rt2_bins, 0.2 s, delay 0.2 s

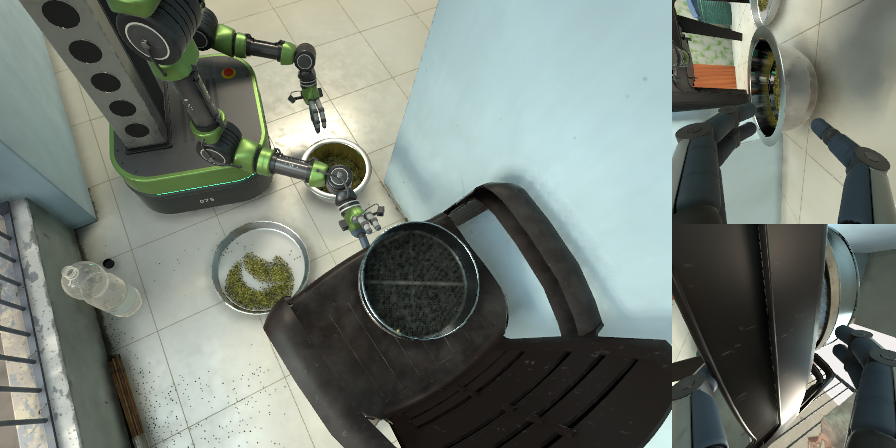R 443 -616 371, 13 -87 48, -8 47 88, 108, tips 0 -62 146, 12 63 146, -12 62 147. L 426 -48 131, 7 -88 -47, -5 46 -88, 60, tips 0 39 146, 12 -38 147, -12 -38 146. Camera 230 -930 1290, 13 39 -91, 97 -23 4

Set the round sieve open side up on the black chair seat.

0 120 131 111 148 132 128 60 128 123 128 128 117 128 128 118 128 128 128 128 128 128 128 134 128 128 128 128 128 128 128 128 128
